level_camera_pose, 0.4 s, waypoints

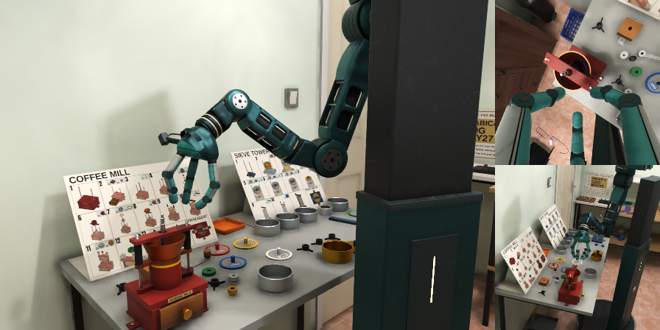R -137 225 826, -23 95 -20, 73 31 61, 46, tips 0 -31 152, 27 16 152, -28 16 153. Base. Camera 481, 0 18 98, 100 2 0
R466556456477595480573531561046t500500500i500500500m500500500 B500500500

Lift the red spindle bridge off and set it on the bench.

R451559449477595479572531562047i501500500
